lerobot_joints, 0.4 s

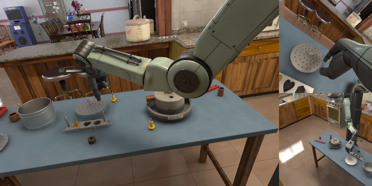R joints -71 26 74 -31 -78 56, 382 581 110, 2 2 -100, 97 26 2, 12, tips 19 34 148, 21 78 150, 8 52 88, -13 48 79. Torso joints 654. Camera -235 251 479, 85 19 -49, 17 -98 -9
{"j1.pos": -70.7, "j2.pos": 26.4, "j3.pos": 74.4, "j4.pos": -31.2, "j5.pos": -78.1, "j6.pos": 56.3, "grip.pos": 10, "thumb_x.pos": 19.4, "thumb_y.pos": 34.3, "thumb_z.pos": 148.3, "index_x.pos": 20.8, "index_y.pos": 78.1, "index_z.pos": 150.2, "middle_x.pos": 8.2, "middle_y.pos": 52.2, "middle_z.pos": 88.2, "ring_x.pos": -13.5, "ring_y.pos": 48.0, "ring_z.pos": 79.5, "t1.pos": 653.5}

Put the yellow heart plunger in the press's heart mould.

{"j1.pos": -61.8, "j2.pos": 29.8, "j3.pos": 66.7, "j4.pos": -28.3, "j5.pos": -70.6, "j6.pos": 50.1, "grip.pos": 11, "thumb_x.pos": 19.4, "thumb_y.pos": 33.7, "thumb_z.pos": 148.4, "index_x.pos": 20.7, "index_y.pos": 78.0, "index_z.pos": 150.2, "middle_x.pos": 8.2, "middle_y.pos": 52.4, "middle_z.pos": 89.0, "ring_x.pos": -13.5, "ring_y.pos": 47.9, "ring_z.pos": 79.5, "t1.pos": 653.5}
